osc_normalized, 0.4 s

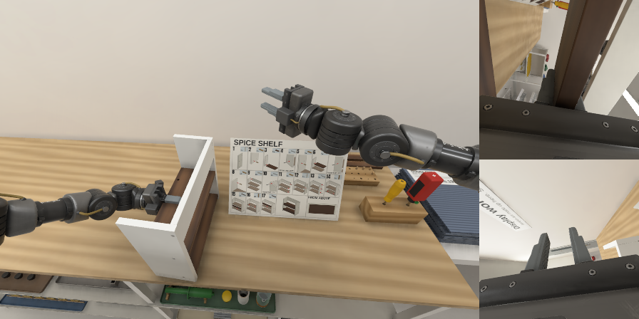R 645 -20 455, 73 68 -2, -1 -1 -100, 32. L 495 209 162, -5 -100 0, 0 0 100, 15. Base. Head 5 42. Camera 134 7 694, 74 6 -67, 9 -100 0

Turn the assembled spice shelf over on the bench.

[0.000, 0.000, 0.000, 0.000, 0.000, 0.000, 0.42, -0.110, 0.003, 0.272, 0.000, 0.000, 0.000, 0.99, 0.000, 0.000, 0.000, 0.000, 0.000]
